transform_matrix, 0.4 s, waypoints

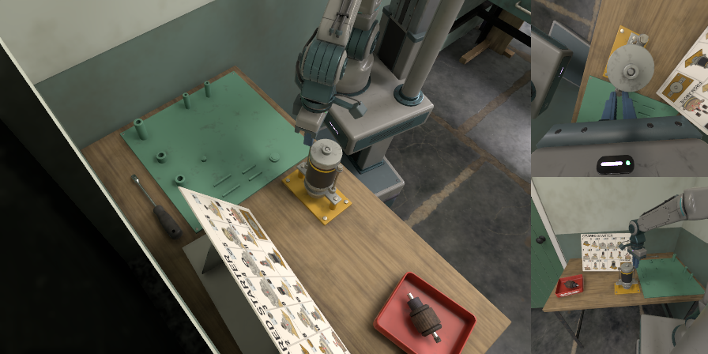R 361 270 184, 0 0 -100, 76 65 1, 9. Camera 701 711 910, -24 -46 -86, -90 44 1
matrix: -0.647 0.763 0.005 0.361 0.763 0.647 0.002 0.270 -0.002 0.005 -1.000 0.184; gripper: 0.009

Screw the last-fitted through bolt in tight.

matrix: -0.157 0.988 0.005 0.358 0.988 0.157 0.000 0.268 -0.001 0.005 -1.000 0.184; gripper: 0.000
